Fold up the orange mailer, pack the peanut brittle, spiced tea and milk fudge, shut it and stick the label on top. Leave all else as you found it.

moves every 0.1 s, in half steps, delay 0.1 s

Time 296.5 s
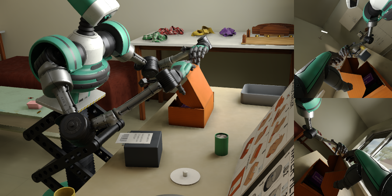C520 R530598557538569562514430570083t515498624i522595625m504597625r487597621l472597606e437615492 L548597603489569429534570563083t516502624i521404625m504403625r487404622l472403606e497616682

R500498500
hold
R498496500t500504500i500496500m500497500r500497500l500498501 L500500498
R494480500t500509500i500490500m500491500r500491500l500493503 L506500496506500500500
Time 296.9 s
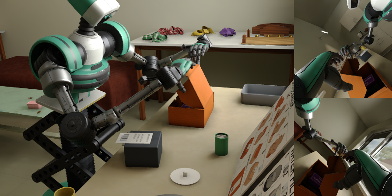C520 R530597557538569562514430570083t515498624i521596625m504596625r487596621l472596606e438615491 L548597603489569429534570563084t515502624i521404625m504403625r487404622l472403606e497616682

R490460502t500513500i500487500m500488500r500488500l500489503 L514500494512498500500
R486448504498506500500t500512500i500487500m500488500r500488500l500489502 L522498489516498497500
R488448508498512504500t500512500i500487500m500488500r500488500l500488500 L526500485522498497500
R494462512498520508500t500501500i500499500m500499500r500494500l500495500 L529500481526496499500
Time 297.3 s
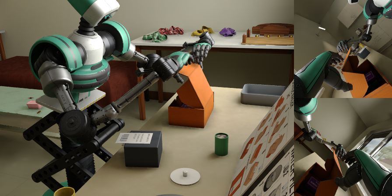C520 R527588558539570559518431570053t515513624i521580625m504582625r487582621l472583609e438612489 L552598601490577437534562570084t515502624i521404625m504403625r487404622l472403606e502611681

R501478516500528512500t500510499i500495500m500498500r500495500l500496500 L533502481528496499500
R503486518500534512500t500499500i500498500m500498500l500498500 L535502479528496497500
R505488518498536512500t500504500i500495500m500495500r500496500l500497500 L535500479528496497500
R505490518498536514500t500502500m500495500 L535500479528496497500
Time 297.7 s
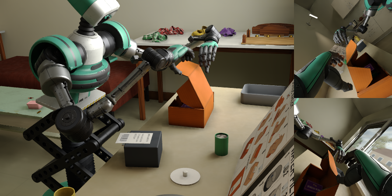C520 R528584561545575549540434564046t515516624i521576625m504578625r487577621l472578609e436606484 L559599598492588454533546583084t515502624i521404625m504403625r487404622l472403606e511604675

R505490520498536514500t500506500i500497500m500499500 L535502479528496497500
R507490520500536514500t501520496i500490498m500496499 L535502479528496497500
R507490520500536514500t500502500i500498500m500499500 L533502479528496497500
R507490520498536514500t500496500i500503500m500498500 L529506479524496497500
